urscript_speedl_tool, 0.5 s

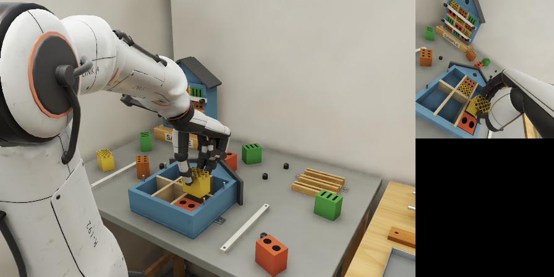R -35 425 783, -1 100 0, 58 0 82, 35, tips 22 37 176, 33 94 178, 9 93 178, -14 60 80, -31 60 73. Base. Camera 1384, -1 39 92, 100 2 0

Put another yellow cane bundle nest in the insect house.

speedl(in_tool([-0.001, 0.003, 0.010, 0.00, 0.00, -0.06]), a=5)
rq_move(217)
set_thumb([0.000, 0.000, 0.000])
set_index([0.000, 0.000, 0.000])
set_middle([0.000, 0.000, 0.000])
set_ring([0.001, 0.003, -0.001])
set_little([0.000, 0.000, 0.000])
set_base([0.000, 0.000, 0.000])
